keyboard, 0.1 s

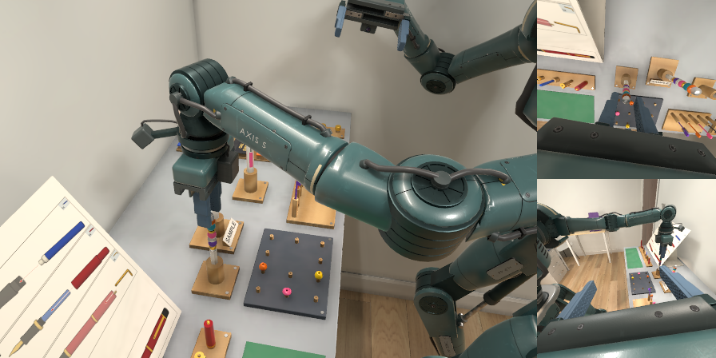R 196 261 791, -22 27 -94, -97 -15 19, 110. L -88 435 484, -2 100 1, 29 0 96, 28. Camera 593, 1 61 79, 100 -1 0

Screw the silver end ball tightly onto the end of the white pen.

L> d2 r8 s1 i1 q2 j3
